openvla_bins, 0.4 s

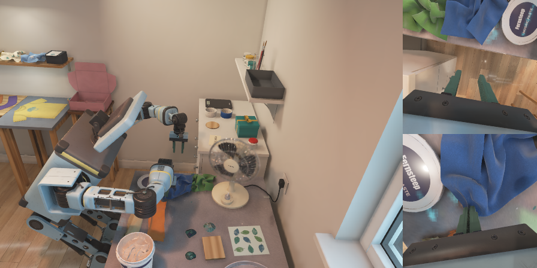R -196 332 1580, -6 83 56, 100 7 0, 2. L -143 105 1777, -7 93 37, -100 -8 0, 40. Base. Camera 1129, 6 -85 -52

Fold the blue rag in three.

131 123 114 142 129 128 7 127 145 116 129 130 129 92 128 128 128
